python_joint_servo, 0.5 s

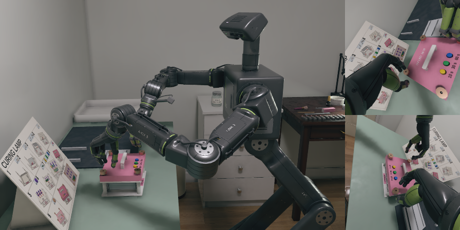R joints 86 28 -87 108 69 -59 31, 454 28 141, 1 0 -100, 60 80 0, 33, tips 16 23 124, 24 70 125, 7 71 125, -10 40 66, -22 39 59. L joints 66 46 -55 93 72 -70 2, 564 202 141, 0 1 -100, -80 60 0, 33, tips 15 -23 124, 24 -70 125, 6 -71 125, -10 -40 66, -21 -39 60. Torso joints 385. Base. Camera 358 1273 661, -2 -95 -31, -100 3 -2
right.servo_j([1.508, 0.487, -1.518, 1.884, 1.199, -1.038, 0.545])
right.gripper.move(0.033)
right.move_thumb(0.016, 0.023, 0.124)
right.move_index(0.024, 0.070, 0.125)
right.move_middle(0.007, 0.071, 0.125)
right.move_ring(-0.010, 0.040, 0.066)
right.move_little(-0.022, 0.039, 0.059)
left.servo_j([1.145, 0.809, -0.963, 1.621, 1.254, -1.219, 0.033])
left.gripper.move(0.033)
left.move_thumb(0.015, -0.023, 0.124)
left.move_index(0.024, -0.070, 0.125)
left.move_middle(0.006, -0.071, 0.125)
left.move_ring(-0.010, -0.040, 0.066)
left.move_little(-0.021, -0.039, 0.060)
torso.move(0.385)
base.move(0.000, 0.000, 0.000)

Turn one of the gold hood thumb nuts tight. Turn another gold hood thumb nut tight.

right.servo_j([1.432, 0.404, -1.404, 1.531, 1.838, -1.160, -0.705])
right.gripper.move(0.032)
right.move_thumb(0.016, 0.022, 0.124)
right.move_little(-0.021, 0.039, 0.059)
left.servo_j([1.127, 0.698, -0.995, 1.776, 0.710, -1.572, 1.012])
left.move_index(0.024, -0.071, 0.125)
left.move_little(-0.021, -0.039, 0.059)
